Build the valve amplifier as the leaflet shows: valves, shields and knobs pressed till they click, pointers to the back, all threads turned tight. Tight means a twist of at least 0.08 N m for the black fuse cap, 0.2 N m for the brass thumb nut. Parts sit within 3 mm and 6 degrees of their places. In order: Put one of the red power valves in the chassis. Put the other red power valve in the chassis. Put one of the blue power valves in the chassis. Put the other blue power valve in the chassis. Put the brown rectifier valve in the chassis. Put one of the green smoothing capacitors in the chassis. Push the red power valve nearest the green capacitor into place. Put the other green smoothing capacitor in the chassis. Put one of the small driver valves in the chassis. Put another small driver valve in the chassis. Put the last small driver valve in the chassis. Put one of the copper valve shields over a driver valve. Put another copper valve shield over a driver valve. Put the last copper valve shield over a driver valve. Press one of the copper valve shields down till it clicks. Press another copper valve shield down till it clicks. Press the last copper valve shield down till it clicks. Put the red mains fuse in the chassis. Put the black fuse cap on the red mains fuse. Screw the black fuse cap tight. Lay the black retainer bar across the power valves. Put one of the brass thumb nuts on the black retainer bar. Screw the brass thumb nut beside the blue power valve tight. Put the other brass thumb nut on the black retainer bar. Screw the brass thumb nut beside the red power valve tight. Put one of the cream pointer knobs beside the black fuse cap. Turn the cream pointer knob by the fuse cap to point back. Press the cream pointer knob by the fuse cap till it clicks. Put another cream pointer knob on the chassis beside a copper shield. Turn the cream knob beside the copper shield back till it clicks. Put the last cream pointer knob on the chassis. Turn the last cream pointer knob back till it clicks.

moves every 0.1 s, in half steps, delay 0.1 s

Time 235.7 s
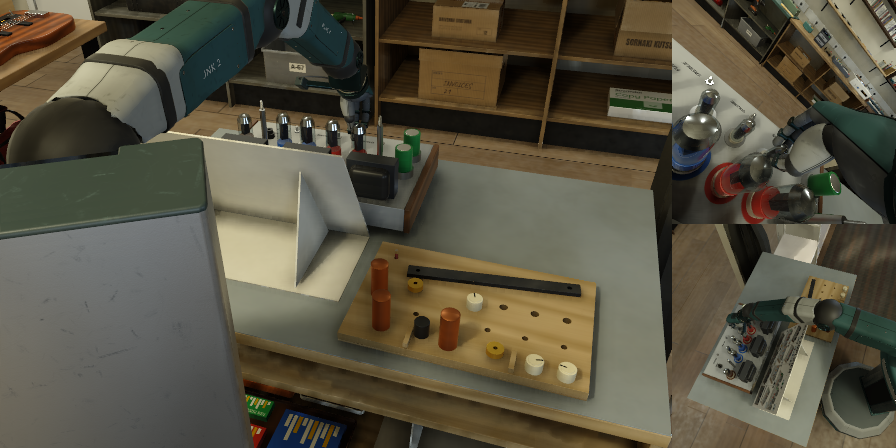C535 R511655558500600500538500593012t515533624i524558625m506561625e474558459

hold
Rt503528488m500486494
Rt503527489i498486494m500487494
R500506500t503526490i498486495
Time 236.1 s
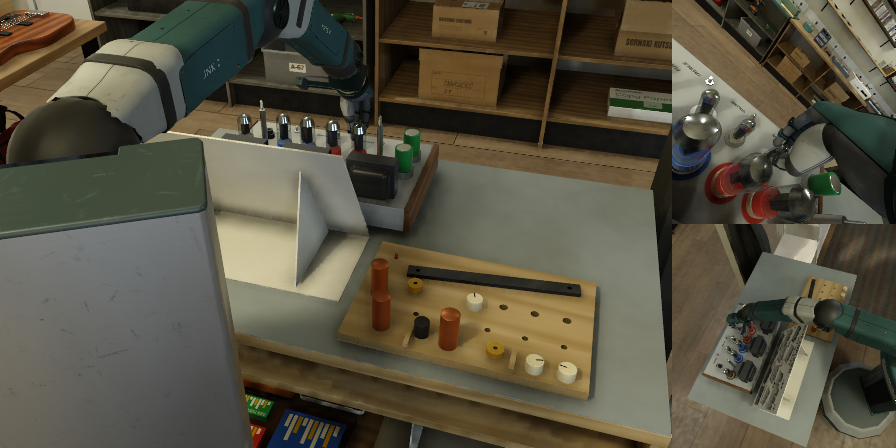C535 R511655558500600500538500593011t516533624i523558625m506561625e474558459

R500508500t502525490i498487495
Rt502524491m499488495
R501510498t502523491i498488495
hold
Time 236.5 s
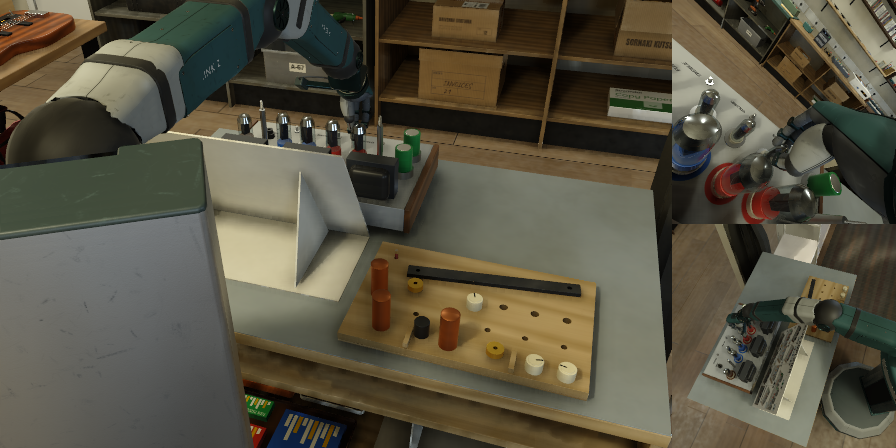C535 R511655558500600500538500593011t516533624i524558625m506561625e474559459

Rt502522492m500489495
Ri497489496
hold
hold
R498510499
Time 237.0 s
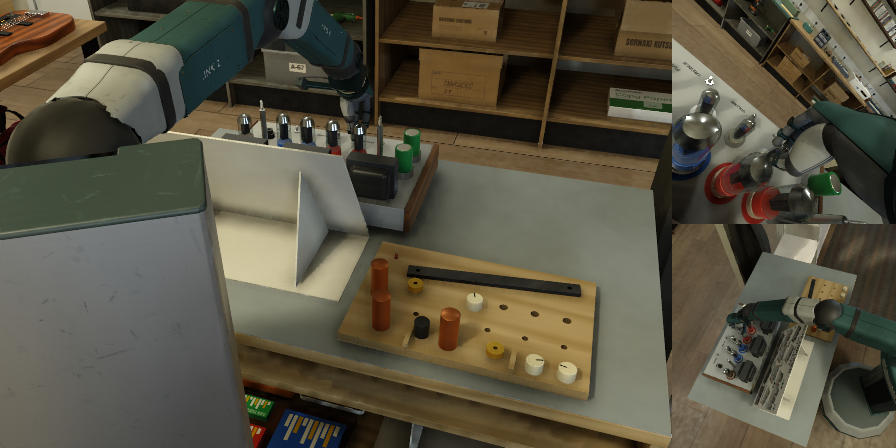C535 R511655558501600500538500593011t515533624i524558625m505561625e474559459

R496510500
R496510498t502523491i498488495m500488495
hold
R500510496
